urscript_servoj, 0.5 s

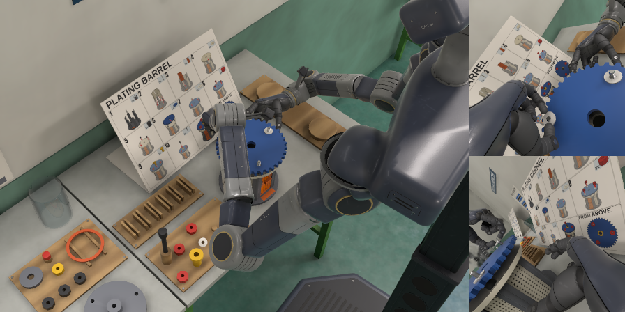R joints 32 34 -44 27 114 -83 -38, 487 -106 83, -39 91 -15, 92 39 0, 89, tips 15 -5 124, 24 99 125, 7 98 125, -10 40 66, -21 40 59. L joints 36 43 -74 96 38 -68 6, 501 46 168, 1 0 -100, -77 64 0, 9, tips 17 -30 107, 18 -62 108, 7 -45 64, -10 -42 58, -22 -41 53. Torso joints 717. Base. Camera -102 819 1331, 37 -50 -78, -79 -61 2
servoj([0.5641, 0.5913, -0.7657, 0.4754, 1.9943, -1.4422, -0.6715]) # right
rq_move(19) # right
set_thumb([0.015, -0.005, 0.124]) # right
set_index([0.024, 0.099, 0.125]) # right
set_middle([0.007, 0.098, 0.125]) # right
set_ring([-0.010, 0.040, 0.066]) # right
set_little([-0.021, 0.040, 0.059]) # right
servoj([0.6364, 0.7438, -1.2956, 1.6690, 0.6652, -1.1821, 0.1044]) # left
rq_move(232) # left
set_thumb([0.017, -0.030, 0.107]) # left
set_index([0.018, -0.062, 0.108]) # left
set_middle([0.007, -0.045, 0.064]) # left
set_ring([-0.010, -0.042, 0.058]) # left
set_little([-0.022, -0.041, 0.053]) # left
set_torso([0.717])
set_base([0.000, 0.000, 0.0000])

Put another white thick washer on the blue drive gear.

set_index([0.023, 0.099, 0.125]) # right
set_middle([0.007, 0.099, 0.125]) # right
servoj([0.6451, 0.7218, -1.3086, 1.6530, 0.6508, -1.1575, 0.0903]) # left
rq_move(255) # left
set_thumb([0.017, -0.032, 0.106]) # left
set_index([0.019, -0.056, 0.106]) # left
set_ring([-0.011, -0.042, 0.057]) # left
set_little([-0.021, -0.041, 0.052]) # left
set_base([0.000, 0.000, 0.0001])
